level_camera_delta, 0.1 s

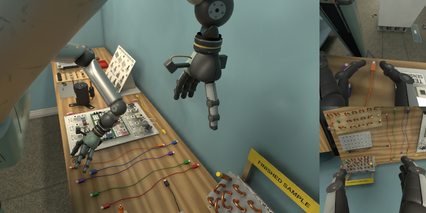R 110 286 467, 0 100 0, -38 0 93, 126, tips 0 -75 145, 23 74 147, 0 74 147, -23 74 147. L -359 736 716, -66 64 -40, -47 6 88, 32, tips 0 26 145, 23 -103 129, 0 -24 147, -23 -102 129. Base. Camera 807, 3 53 85, 100 -5 0

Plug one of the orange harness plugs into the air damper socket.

R499499500500500500500 L499506499500500500501t500501500i500500500m500500500r500500500 B500500500
